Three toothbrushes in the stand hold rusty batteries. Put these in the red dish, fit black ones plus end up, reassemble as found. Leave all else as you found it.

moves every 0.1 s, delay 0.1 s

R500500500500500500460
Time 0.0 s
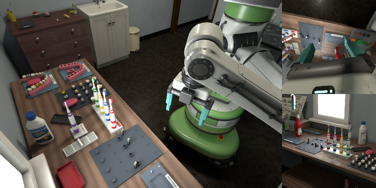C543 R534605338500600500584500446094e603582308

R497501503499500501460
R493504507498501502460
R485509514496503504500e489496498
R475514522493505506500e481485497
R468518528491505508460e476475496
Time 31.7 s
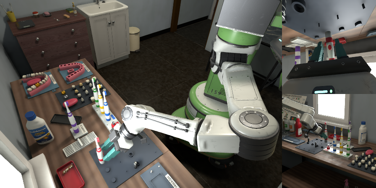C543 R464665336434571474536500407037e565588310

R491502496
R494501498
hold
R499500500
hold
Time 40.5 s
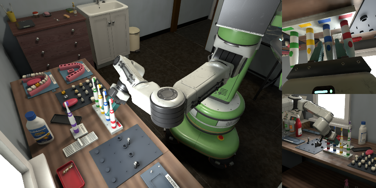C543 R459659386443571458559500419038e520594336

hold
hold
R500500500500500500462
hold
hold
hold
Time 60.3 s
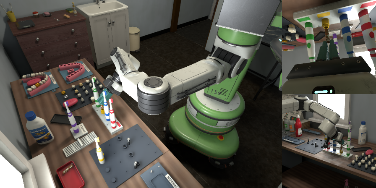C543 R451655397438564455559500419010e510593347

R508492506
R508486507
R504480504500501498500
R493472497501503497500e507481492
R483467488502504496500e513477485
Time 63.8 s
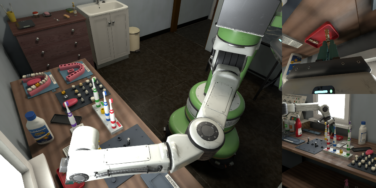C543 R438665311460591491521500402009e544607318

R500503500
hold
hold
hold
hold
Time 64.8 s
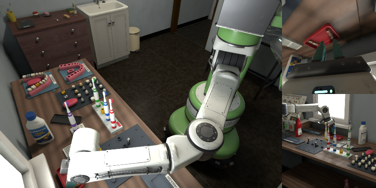C543 R438667311460591491521500402025e544609319

R502486501
R507475502499499501500e508485494
R514466503499497502500e516480490
R524461504499495504500e527478486
R531461506498494505500
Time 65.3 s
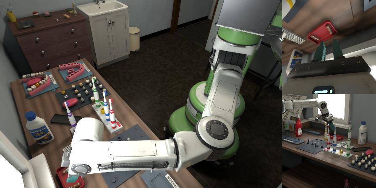C543 R443655312458590489524499403025e548603316

R535463508497493505500
R537468512497493505500e539479489
R538478518498492506500e539483491
R538490524497492507500e534488494
R534506530497492507500
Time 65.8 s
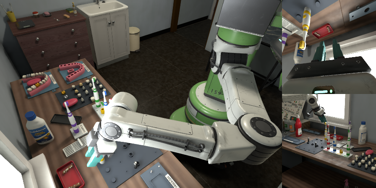C543 R462639319451584478537498407025e568592309

R530518533497492506500
R527525534498492505500
R526527535498493505500
R525527535497492506500
R523526536497491507500e489522502
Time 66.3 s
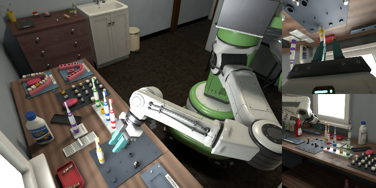C543 R477650336445577467550498414025e577597308

R520522536498493506500e482520505
R516517534498495504500e479518504
R510512526
R505506517499498501500
R502503508
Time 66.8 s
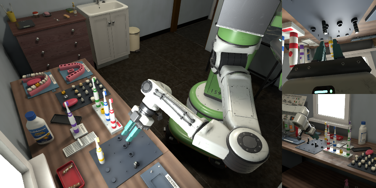C543 R486659352443571459559500419025e568607310

hold
hold
hold
R500503500
R500507500
R500511500
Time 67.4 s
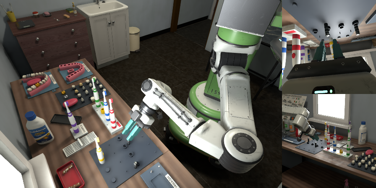C543 R486661354443571458559500419025e566609310

R500512500
R500510500
R500506500
R500503500
hold
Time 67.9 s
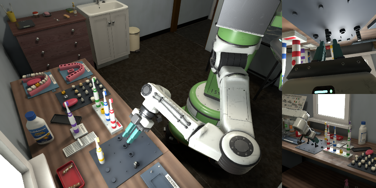C543 R486665354443571458559500419025e567612311

hold
R500499500500500500475
hold
hold
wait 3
R500499500
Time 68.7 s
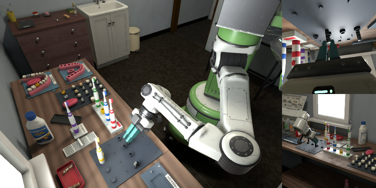C543 R486665354443571458559500419011e567612311

R500494500e499492498
R500487501
R501480505
R501475510
R500475522e476490504
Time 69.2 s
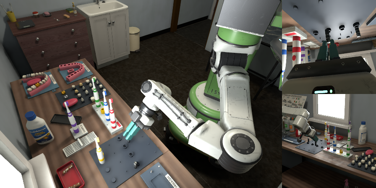C543 R486661354443571458559500419010e566609310

R498479534e459489510
R490486542e442479518
R482492546e432469527
R476498546e432467536
R473503544e440479540
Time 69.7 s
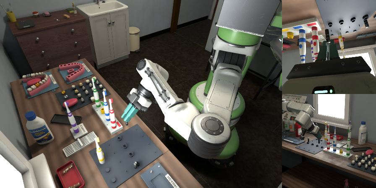C543 R482651372443571458559500419010e542599319

R470505543e449484541
R469505542e456493541
R468503538e464500538
R469502533e472505532
R472500522e483503523
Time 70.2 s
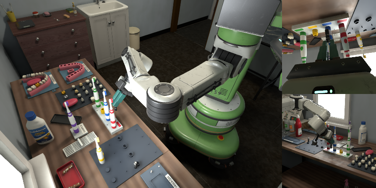C543 R467653395443571458560500420010e515592341

R476500510
R477501496
R478500489
R485504489
R492505494
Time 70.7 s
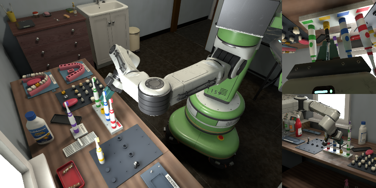C543 R453654399443571458559500419010e511594346

hold
hold
hold
R500501500
R500503501
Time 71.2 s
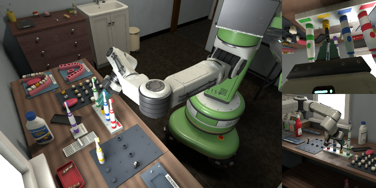C543 R451655397443571458559500419010e511595346

R500504501
R500503500e498499501
R500503500
R500503500
hold
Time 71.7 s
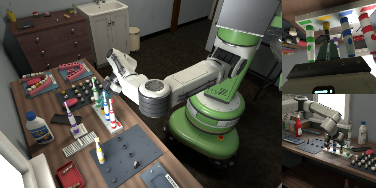C543 R451657397443571458559500419010e511595346

R500500500
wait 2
R500503500
R500507500
R500512500
R501514501
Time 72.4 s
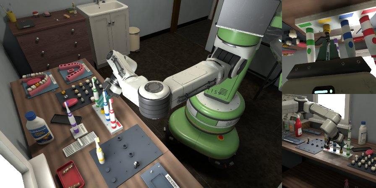C543 R451660397443571458559500419010e511597346

R501512500
R500507500500500500511
R500503500
hold
hold
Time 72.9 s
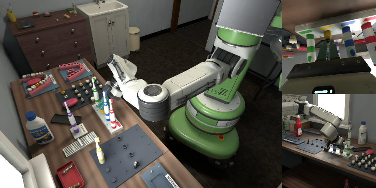C543 R451664397443571458559500419010e511600347

hold
hold
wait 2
R505498503e499497501
R510495507e498496502
R518491512e497495503
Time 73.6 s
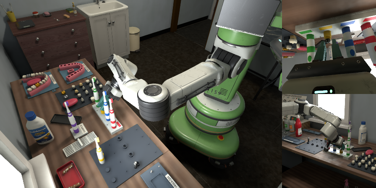C543 R452664398443571458559500419021e511600347

R525488513e497495503
R529489503500501500500e503492494
R530493489500503500516
R532494475500504500500
R534495467500505500500e534487462
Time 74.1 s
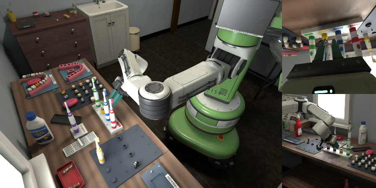C543 R465659399442571459557500418021e513597344

R533496460500505500500e541485460
R529497457500505500500e549486459
R521499453500505499500e556485460
R512501450500505499500e560482464
R502504449500505500500e559484471
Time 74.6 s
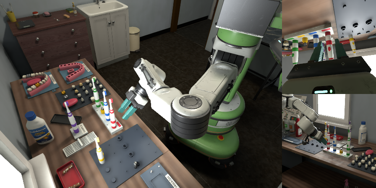C543 R480658378438571465549500413037e536589322

R494506450500505500500e553486478
R486507450500505500500e544488485
R482507452500505500500e535491490
R481508456500505500500e525495494
R483506461500504500500e518495496
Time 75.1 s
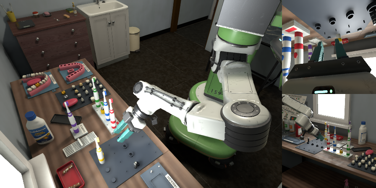C543 R476661352436571471541500409037e562583311

R488504471500503500500e511496498
R493503482500502500500e506498499
R496501492e501499500
hold
hold
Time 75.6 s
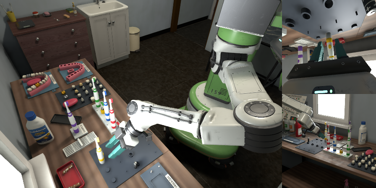C543 R470663338434571474536500407037e567581310

hold
R496501499
R491502497
R484504495
R480506492
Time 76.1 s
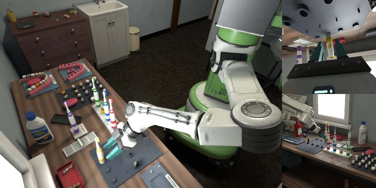C543 R467664337434571474536500407037e566581311

R482505493e487504503
R487503495e492501502
R491501496e493501502
R493501497e496500501
Re499500500
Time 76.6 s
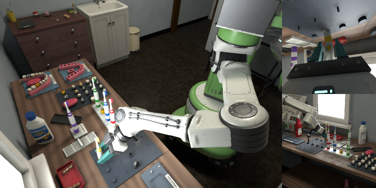C543 R459666334434571474536500407037e560583312

hold
hold
R500500501500500500463
hold
hold
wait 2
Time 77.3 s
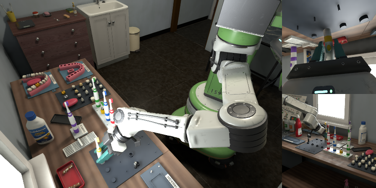C543 R459666334434571474536500407028e559584312

hold
R500498500
R500494500
R501488500
R503481504e504485501
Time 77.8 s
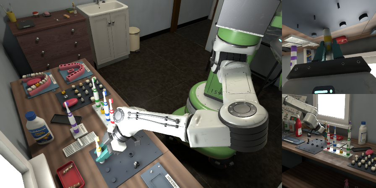C543 R459665334434571474536500407024e559583312

R507477510e505480502
R515480520500498500500e503486502
R522486530500496500500e501492501
R526488537500496500500e497494502
R527488540500496500500e491495504
